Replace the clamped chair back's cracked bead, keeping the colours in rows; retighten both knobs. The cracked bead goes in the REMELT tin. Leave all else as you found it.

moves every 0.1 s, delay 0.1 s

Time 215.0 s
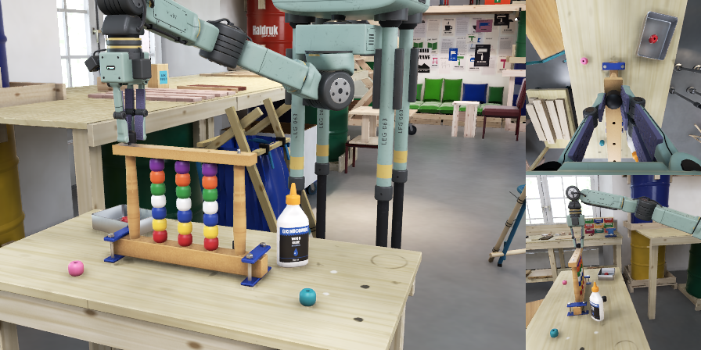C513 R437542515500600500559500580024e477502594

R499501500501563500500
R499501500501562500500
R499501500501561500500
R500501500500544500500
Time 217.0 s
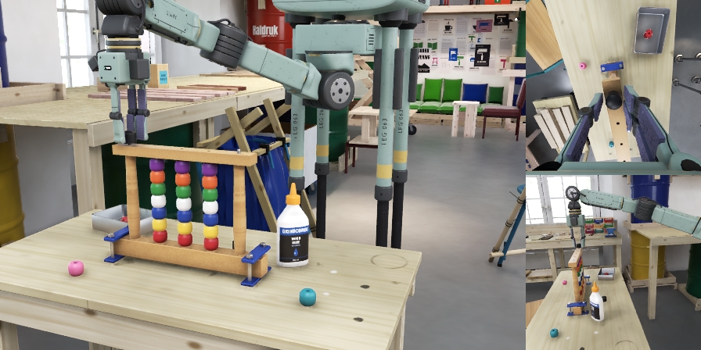C513 R437542515500600500532500595034e477502593

R500500500500437500500
R500500500500437500500
R500500500500438500500
R500500500500438500500
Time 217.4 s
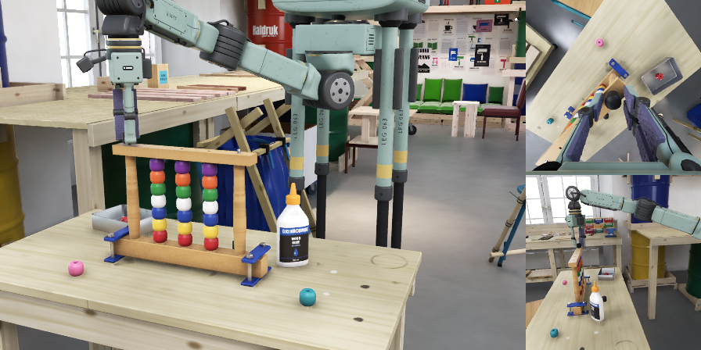C513 R437542515500600500446500584034e477503593

R500500500500437500500
R500500500500439500500
R500499500500438500500
R500500500501437500500
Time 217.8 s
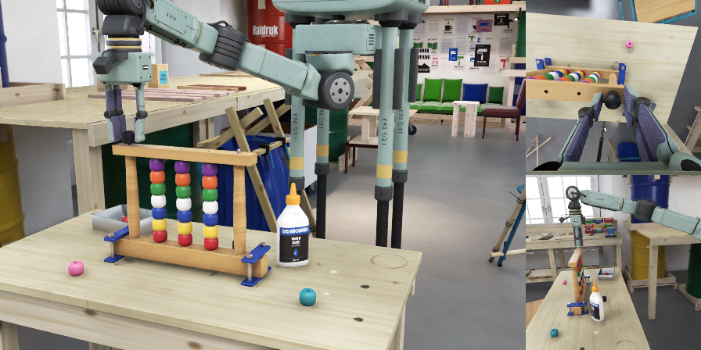C513 R437542515500600500400500510034e477504593

R500500500501438500500
R500500500500438500500
R500499500500438499500
R500500500500438499500
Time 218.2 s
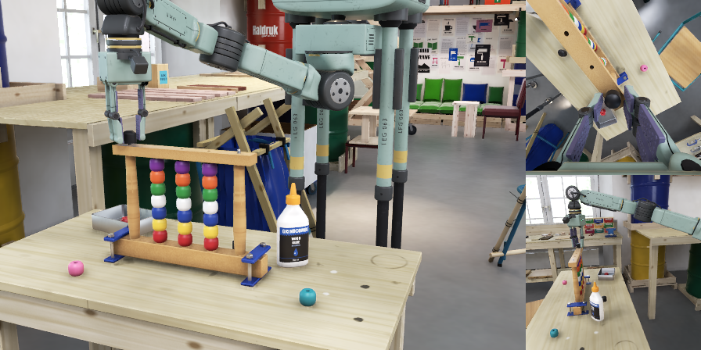C513 R437542515500600500429500429034e477504593

R501500499500437500500
R500500500500437500500
R500500500500439500500
R500500500500438500500
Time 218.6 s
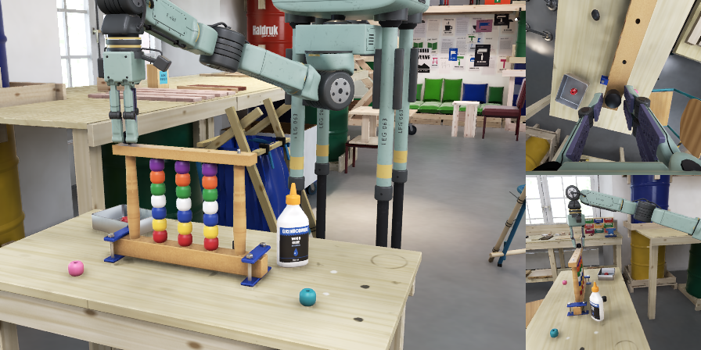C513 R437542515500600500511500401034e477505592

R500500500500437500500
R500500500500439500466
R500500500500454500500
R500500500500478500500
